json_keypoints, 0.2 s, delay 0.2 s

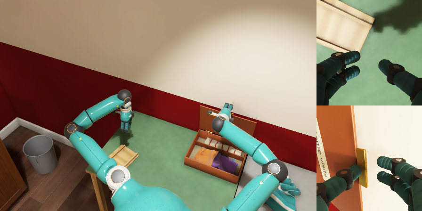R 684 -50 329, 90 9 -43, 43 4 90, 20, tips 0 -19 145, 12 18 146, -12 18 146. L 436 422 175, 1 0 -100, 97 26 1, 25, tips 0 21 145, 12 -20 146, -12 -21 146. Base. Camera -437 -284 1336, 65 38 -66, 51 -86 0
{"right": {"points": [575.7, -60.8, 379.9, 675.0, -50.8, 310.3, 692.1, -49.0, 346.7], "thumb": [0.0, -19.2, 145.5], "index": [11.5, 18.4, 146.4], "middle": [-11.5, 18.0, 146.2]}, "left": {"points": [435.0, 422.6, 295.3, 457.6, 427.9, 175.5, 414.4, 416.3, 175.2], "thumb": [0.0, 21.5, 145.3], "index": [11.5, -20.1, 146.3], "middle": [-11.5, -20.5, 146.2]}, "base": [0.0, 0.0, 0.000]}

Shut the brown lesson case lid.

{"right": {"points": [563.3, -62.3, 377.8, 661.0, -52.4, 306.0, 678.9, -50.6, 342.0], "thumb": [0.0, -19.4, 145.5], "index": [11.5, 18.2, 146.4], "middle": [-11.5, 17.3, 146.2]}, "left": {"points": [435.0, 422.6, 295.2, 457.6, 428.0, 175.4, 414.4, 416.4, 175.0], "thumb": [0.0, 21.5, 145.2], "index": [11.5, -20.8, 146.3], "middle": [-11.5, -20.6, 146.1]}}
